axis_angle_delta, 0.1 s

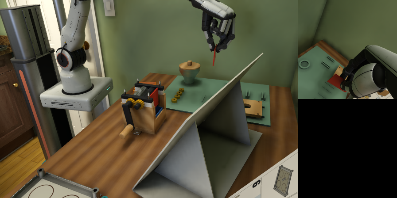R 766 -93 234, 1 0 -100, 100 -6 1, 0, tips 21 56 177, 33 76 178, 9 76 178, -15 61 79, -31 59 72. Base. Camera 763 -972 463, -26 85 -46, 96 27 -6

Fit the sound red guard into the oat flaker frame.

position: -4.2 -3.2 0.1; rotation: -0.02 0.18 0.98 3.0; thumb: 0.1 1.4 -0.4; index: -0.2 -0.8 -0.3; middle: -0.1 -0.7 -0.3; ring: 0.0 0.1 0.0; little: 0.1 0.0 0.0
base: 0.0 0.0 0.0
